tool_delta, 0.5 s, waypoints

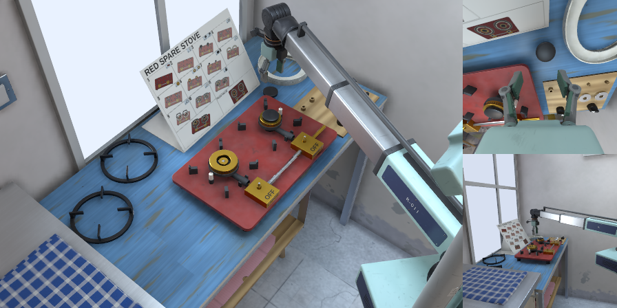R 136 1130 1348, 0 100 0, 73 0 68, 64. Base. Camera 1241, 0 75 66, 100 0 0

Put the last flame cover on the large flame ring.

R515516557500500510500 B500500500
